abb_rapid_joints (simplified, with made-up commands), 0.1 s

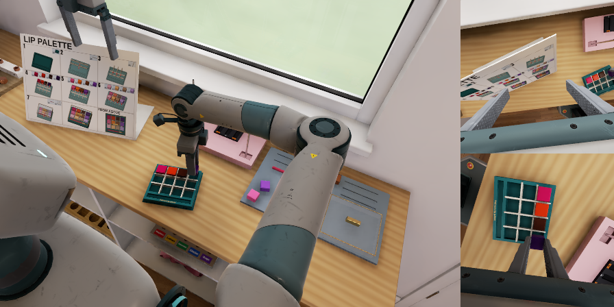R joints 91 5 -98 96 -90 82 -17, 534 88 62, 0 -1 -100, 95 31 0, 28. L joints 116 58 -97 86 -77 106 -151, 605 458 317, 0 0 -100, 0 -100 0, 128. Torso joints 655. Base. Camera 42 -243 813, 60 26 -76, 45 -89 6
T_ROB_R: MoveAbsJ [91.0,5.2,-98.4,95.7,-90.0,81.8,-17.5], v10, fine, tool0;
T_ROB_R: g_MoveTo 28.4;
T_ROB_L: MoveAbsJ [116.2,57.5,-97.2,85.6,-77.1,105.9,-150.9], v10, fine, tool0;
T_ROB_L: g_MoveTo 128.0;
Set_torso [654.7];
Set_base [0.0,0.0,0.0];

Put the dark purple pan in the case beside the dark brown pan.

T_ROB_R: MoveAbsJ [90.6,5.1,-98.6,95.6,-90.4,81.4,-17.3], v40, fine, tool0;
T_ROB_R: g_MoveTo 0.5;
T_ROB_L: MoveAbsJ [116.2,57.6,-97.2,85.6,-77.1,105.9,-150.9], v10, fine, tool0;
Set_base [0.1,0.0,0.0];
